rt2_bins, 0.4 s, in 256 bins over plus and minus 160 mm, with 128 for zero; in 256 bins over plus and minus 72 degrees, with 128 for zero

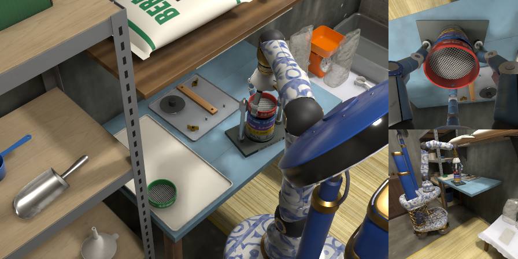R 373 -247 910, 4 -2 -100, 72 69 1, 85, tips 0 -54 147, 43 24 146, -41 23 147. Base. Camera -276 771 2091, 46 -49 -74, -74 -68 0

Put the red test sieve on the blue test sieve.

0 128 128 122 128 128 128 129 128 128 128 128 128 128 128 128 128 128 128 128
